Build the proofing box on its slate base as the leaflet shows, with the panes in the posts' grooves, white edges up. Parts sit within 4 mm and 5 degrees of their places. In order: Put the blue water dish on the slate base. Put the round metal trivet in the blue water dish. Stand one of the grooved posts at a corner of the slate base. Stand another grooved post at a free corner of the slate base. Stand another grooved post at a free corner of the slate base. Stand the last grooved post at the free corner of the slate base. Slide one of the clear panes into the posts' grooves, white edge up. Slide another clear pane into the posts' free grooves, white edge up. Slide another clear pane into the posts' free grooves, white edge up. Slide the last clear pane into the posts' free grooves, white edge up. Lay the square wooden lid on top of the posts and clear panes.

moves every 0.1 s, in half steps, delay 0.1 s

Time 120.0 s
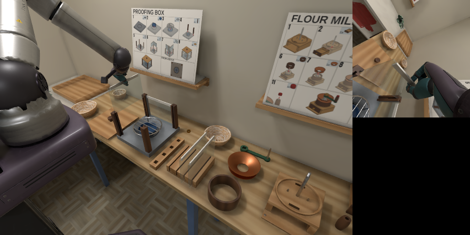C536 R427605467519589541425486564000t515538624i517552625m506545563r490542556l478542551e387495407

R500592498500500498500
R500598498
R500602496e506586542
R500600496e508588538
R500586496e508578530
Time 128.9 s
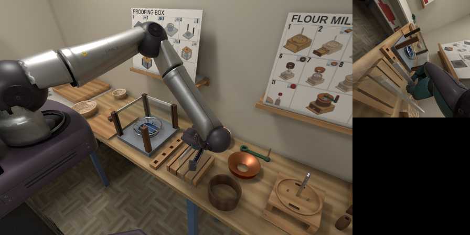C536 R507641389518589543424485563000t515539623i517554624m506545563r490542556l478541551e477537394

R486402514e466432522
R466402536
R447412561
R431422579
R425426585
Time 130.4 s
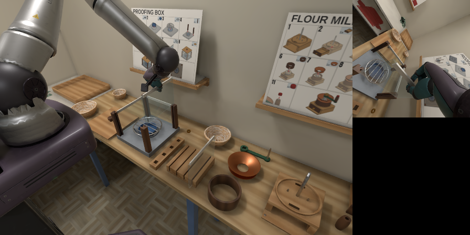C536 R472595432518589542424485563000t515539623i517554624m506546563r490543556l478541551e426491407

R488514512
R498510502
R500506498
hold
hold
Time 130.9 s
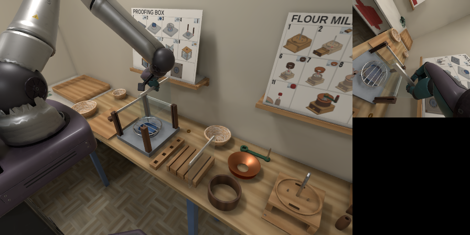C536 R469597435518589542424485563000t515539623i517554624m506546563r490543556l478541551e423491407

R500500496
hold
hold
hold
hold
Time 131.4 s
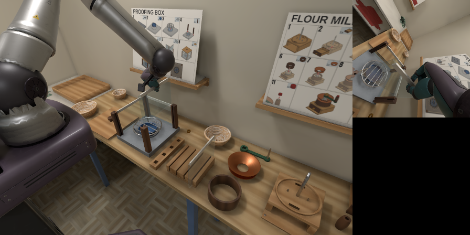C536 R469597435518589543424485563000t515539623i517554624m506546563r490543556l478541551e424491407

hold
R502498496
hold
hold
R506498492500502500500
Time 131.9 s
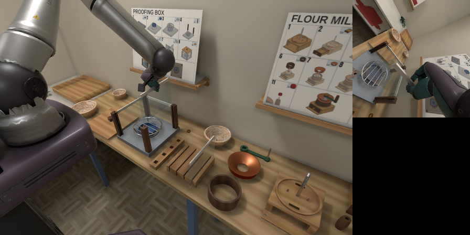C536 R470597435518589543424485563000t515539623i517554624m506546563r490543556l478541551e424492407

R512498490
R512500490
R508504494t501509497
R502504496
R500504496
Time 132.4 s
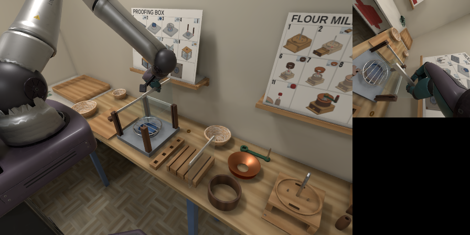C536 R471598434518589542424485564000t515539623i517554624m506546563r490543556l478541551e425492407

R498502496
hold
hold
hold
hold
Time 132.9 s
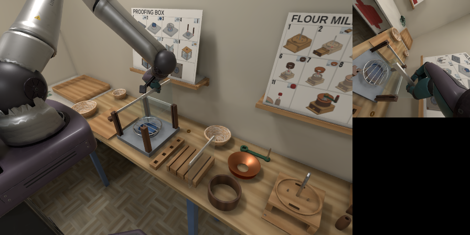C536 R471598434518589542424485564000t515540623i516554624m506546563r490543556l478541551e425492408

R500502498
R500506498
R500512498
R500516496
R500514496
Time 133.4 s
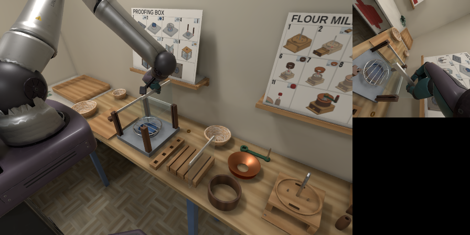C536 R471600434518589542424485564000t515540623i516554624m506546563r490543556l478541551e426493408

Re498512508
hold
hold
hold
R498512500498502498500
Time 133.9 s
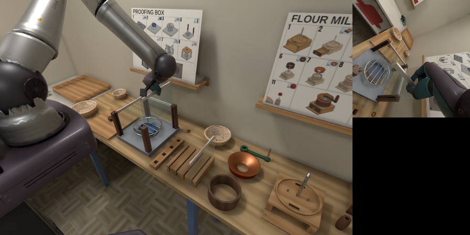C536 R471602434518589542424485564000t515540623i516554624m506546563r490543556l478541551e426495409

R496526502496500496500
R494552502
R494572500498500496500
R498592498
R500600498
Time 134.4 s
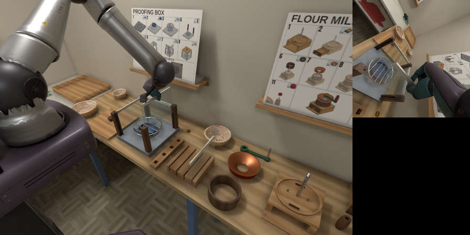C536 R470609435520589540424488564000t515540623i516554624m506546563r490543556l478541551e427500412

R500604496e532586532
R498602496
R498588496
R500570496
R500550496
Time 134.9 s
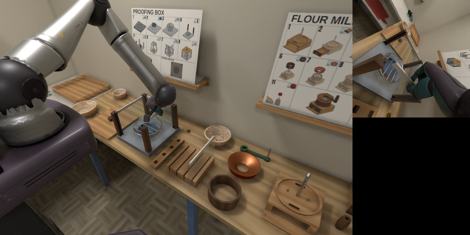C536 R470631435520589540424488564000t515540623i516554624m506546563r490543556l478541551e433516418

R500536496
R500520496
hold
hold
hold
R500500498t501504499i501496499
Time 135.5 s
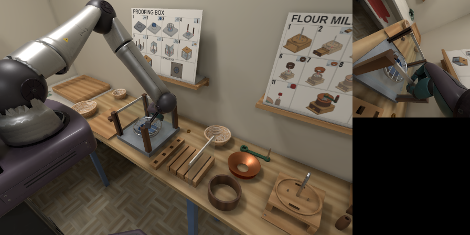C536 R470637434520589540424488564000t515539623i517555625m506546563r490543556l478541551e436523419

Rt501500500i500499500
Rt500498500i500502500
Rt500498500i500502500
hold
Rt500499500
Rt500498500i499501500m500500502r500499502l500499502
Rt500497501i499503501m500498506r500497503l500499504
Rt500497501i499503501m500499504r500498506l500499503
Rt500497501i500503501m500499506r500499504l501499505
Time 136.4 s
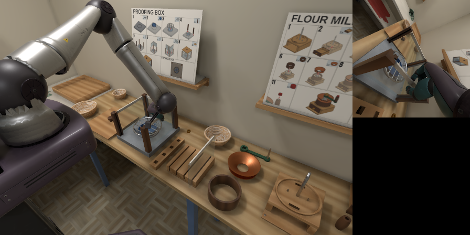C536 R470638435520589540424488564001t515536624i516558625m507545565r490541558l478540553e436523419

Rm500501504
Ri500501500m500501504r500500502l501499504
R500496496m500500502r500500502l500500502
R500478496m500500502r500500502
R502456496t500498500i499502500r500500502
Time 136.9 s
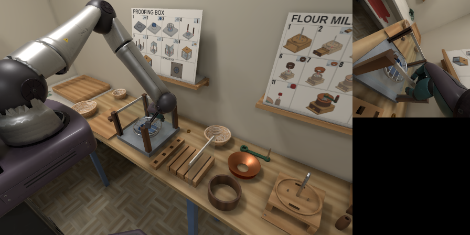C536 R470638435520589540424488564005t515533625i516561626m507545572r490540563l479539559e436523419

R506428492m500500502r500500502
R516416482e486440484
R539430454m500499501e516462482
R565458425e552494479
R585484403502500502500e584520477
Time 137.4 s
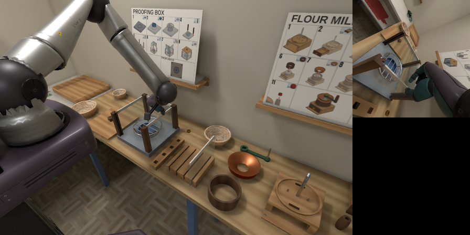C536 R472625432521589540424488564007t515531625i515563626m507544574r490540566l478539559e434513417

R591496395
R591500393502498502500
R589500393
R589502395
R591502395502500500500e593540449
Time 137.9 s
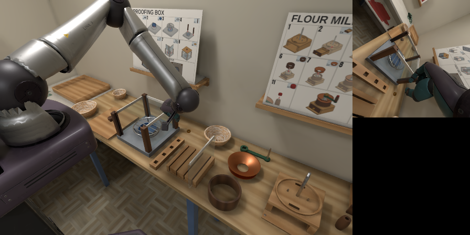C536 R490623412519589541424487564007t515531624i515563626m507544574r490540566l478539559e452518410

R591502395502500502500e591546445
R589502395e595530427
R585514401502500502500e595526417
R577528409502500500500e587534417
R553544433e563546439
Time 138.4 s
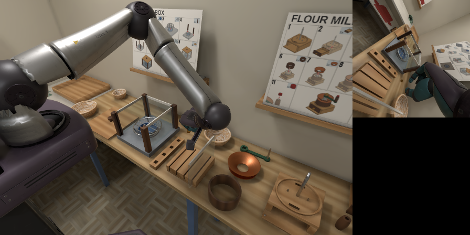C536 R509624391518589543424485563007t515531624i515563626m507544574r490540566l478539559e472525397

R530550462e538544464
R510540486
R502522496
R498508500
R498502500
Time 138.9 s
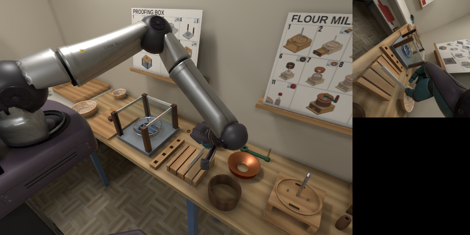C536 R516632382518588543424485563007t515531624i515563626m507544574r490540566l478539559e481532389

hold
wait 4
R496498500
hold
hold
hold
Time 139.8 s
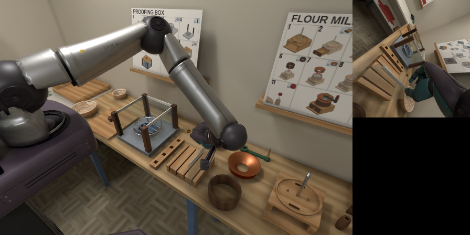C536 R516633382518588543424485563007t515531624i515563626m507544574r490540566l478539559e481533389

hold
R496510500t501504499i501496499
R496522500t501508498i502492498m500500497r500500498l501500498
R496534498t500503499i500497499m499500500r500501500l501500500
R498542498t500504499i500496499m500500499r500500499l500500499
R498542498t500505499i500495499m500500497r500500497l500500497
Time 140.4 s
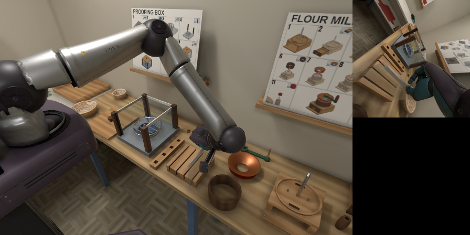C536 R515637382518588543424485563000t516536623i516557624m506544573r490540565l479539559e481535389

R498538498i501495499r500500497l501500497
R496524498t499495502i499506502m500500502r500500502l500500502
Rt500493502i499507502m500500502r500500502l500500503
R498504500t500493502i499507502m500500502r500500502l500500502
Rt500504500i500496500m500500502r500500501l500500501
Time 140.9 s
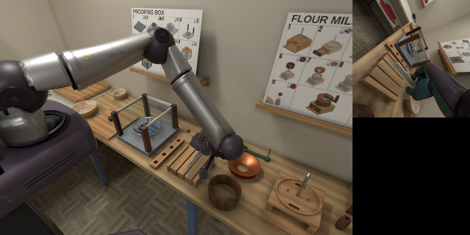C536 R515643382518588543424485563003t515534625i516560626m507544573r490540565l479539559e482539387

Rt500507500i501493500
Rt500507499i501492499
Rt500506500i501493500
Rt500503499i500496499
Rt501507497i501492497m500500498r500500499l501500499
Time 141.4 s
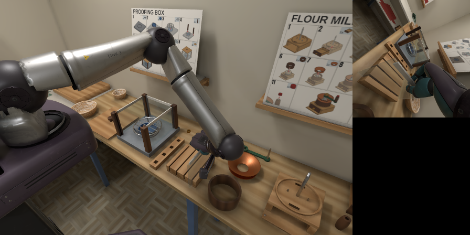C536 R515643382518588543424485563000t515539625i516555626m507544575r490540566l478539559e482539388

Rt501512495i502488495m500500497r500500497l501500497
Ri502488495m500500497
Rt501513496m500500497r500500497l501500497
Rm500500497r500500497
Rm500500497l500500498
R498486498m500500497r500500497l500500498
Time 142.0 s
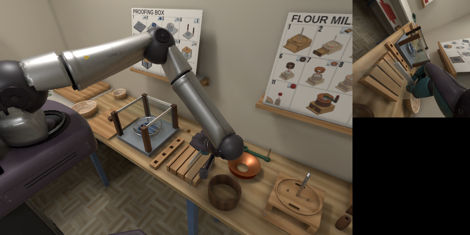C536 R515643382518588543424485563000t515540624i516554625m507544569r490540561l479539555e482540388

R498466498
R498438500m500500497r500501497l500501498
R496412500
R488392506502506500500m500500497l500501498
R478384514500514500500r499501499e458406526
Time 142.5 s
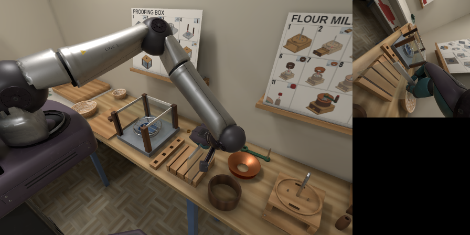C536 R515633382519588543424485563000t515540624i516554625m507544565r491541558l479540552e481534389

R460382526500526502500e440396535
R448382541500536502500m500501498r500501499l500501499e418386543
R437384549500542502500
R433384551500546500500
R431384551500546500500r499502499
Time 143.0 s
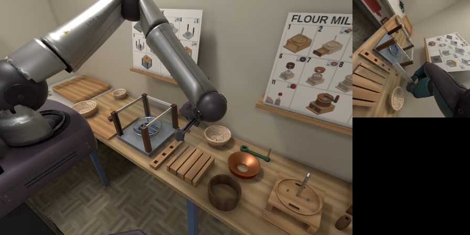C536 R507609389527589538439485578000t515540624i516554625m507545562r490542556l478542551e468512396

R433384551500548500500
R433390557500548500500e336376496
R433398563500548500500e322386482
R431412573500548500500e314400468
R429428583502548500500e311412450
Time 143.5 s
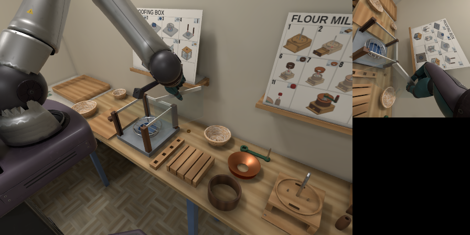C536 R494586401539589526469486594000t515540624i516554625m507545562r490543556l478542551e437485398

R427444593502548500500e317430440
R425458603500548500500e329452434
R425470607500548500500e343470438
R421478607500548500500e357490446
R415488595500548500500e364508458
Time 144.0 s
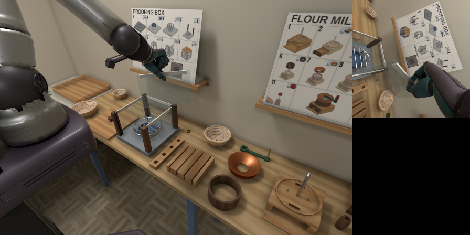C536 R480576421545589512503485599000t515540624i516554625m507545562r490543556l478542551e400471387

R405500577500548500500e362528468
R395516553500548500500
R382534527500546498500
R378546505500544498500
R376554489500542498500
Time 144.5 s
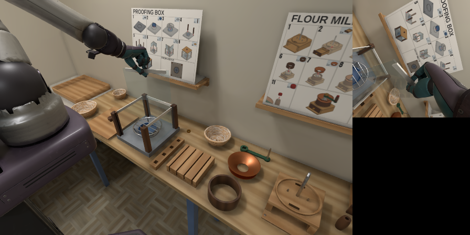C536 R462578434545589497534486593000t515540624i516554625m507545562r490543556l478542551e372476380

R378558483500542500500
R380560481500540500500
R400560483500534500500
R430558487500524500500
R464548490
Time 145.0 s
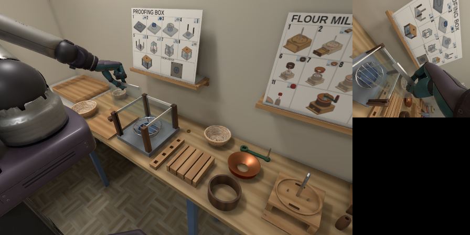C536 R435591431543589484560485578000t515540624i516554625m507545562r490543556l478542551e346493370

R486532496498506502500
R498516498
R500506500
R500504498t502512495i502489496
R500502498
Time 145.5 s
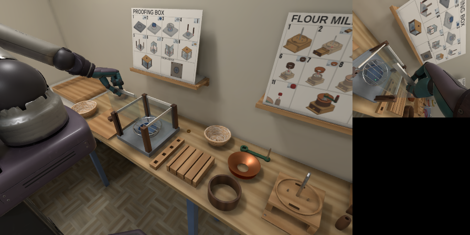C536 R431597430542589481564486576000t515540624i516554625m507545562r490543556l478542551e342499371

hold
hold
hold
hold
hold
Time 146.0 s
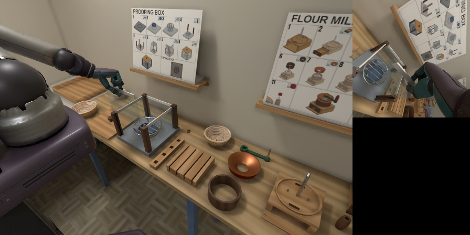C536 R431597430542589481564486576000t515540624i517554625m507545562r490543556l478542551e342499371

hold
R504500498
hold
hold
hold
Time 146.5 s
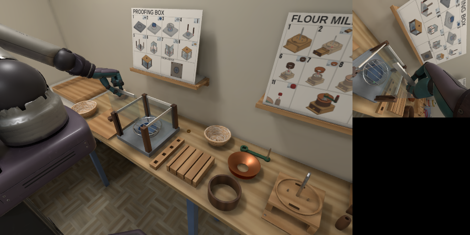C536 R432597430542589481564486576000t515540624i517554625m507545562r490543556l478542551e343499371

R504502498
R506506498500502500500
R506508498
R506510498
R504514498
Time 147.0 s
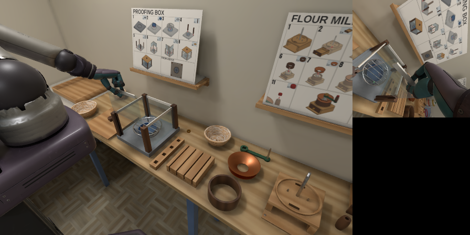C536 R432599430542589481564486575000t515540624i517554625m507545562r490543556l478542551e342500372

R504518498
R502514498
R502508496
R500502496
hold
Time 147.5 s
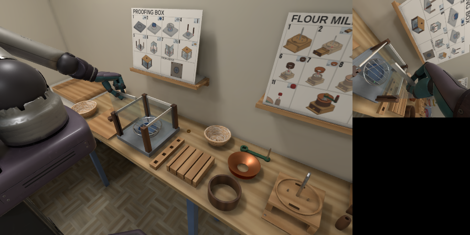C536 R433601430542589481564486575000t515540624i517554625m507545562r490543556l478542551e342503374

hold
hold
R502490498
R502482498
R502476498502500502500
R502476498504500504500
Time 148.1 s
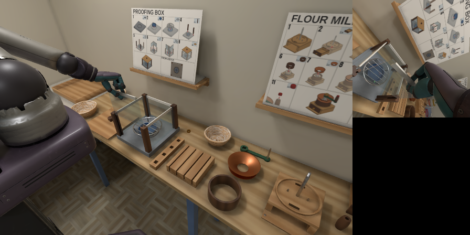C536 R433601430542589481564486575000t515540624i517554625m507545562r490543556l478542551e342502374

R502480496506500506500
R502486498506500508500
hold
R502500498
R502504498
